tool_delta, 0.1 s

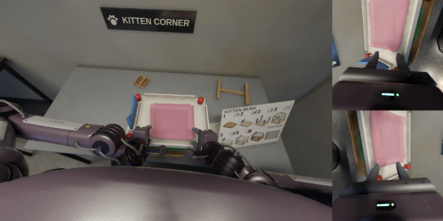R 119 542 199, -24 72 66, 5 -67 74, 49. L -76 542 210, 15 74 65, -5 67 -74, 50. Base. Camera 879, 0 86 52, 100 0 0

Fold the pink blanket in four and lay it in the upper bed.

R501497493499500500500 L501504492501500500500 B456500500
